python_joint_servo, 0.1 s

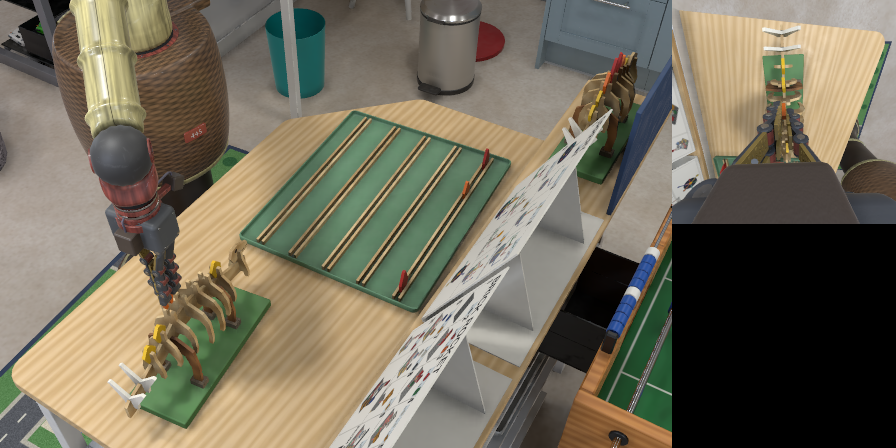R joints 31 43 19 57 1 62 38, 681 -381 239, 0 2 -100, -94 -35 0, 5. Torso joints 294. Base. Camera 1472 -710 1171, -53 47 -71, 69 72 -3
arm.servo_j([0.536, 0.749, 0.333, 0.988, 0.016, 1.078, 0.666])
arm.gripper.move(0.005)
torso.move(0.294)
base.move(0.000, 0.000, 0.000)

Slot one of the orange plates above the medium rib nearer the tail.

arm.servo_j([0.539, 0.756, 0.335, 0.984, 0.010, 1.068, 0.666])
arm.gripper.move(0.000)
